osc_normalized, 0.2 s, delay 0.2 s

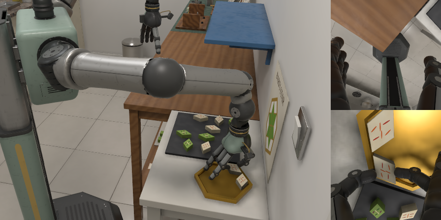R 556 -475 26, 1 -1 -100, -100 9 -1, 26, tips 0 -23 129, 23 89 140, 0 20 131, -23 88 140. L 473 107 273, 0 0 -100, 0 -100 0, 126, tips 0 76 145, 23 -74 147, 0 -74 147, -23 -74 147. Base. Camera 34 -1141 741, 32 79 -52, 93 -37 2

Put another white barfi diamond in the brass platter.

[0.000, 0.000, 0.000, 0.000, 0.000, 0.000, 0.54, 0.000, -0.007, 0.001, 0.000, 0.000, 0.000, 0.000, 0.000, 0.000, 0.000, 0.000, 0.000, 0.000, 0.000, 0.000, 0.000, 0.000, 0.000, -1.00, 0.000, 0.000, 0.000, 0.000, 0.000, 0.000, 0.000, 0.000, 0.000, 0.000, 0.000, 0.000, 0.000, 0.000, 0.000]
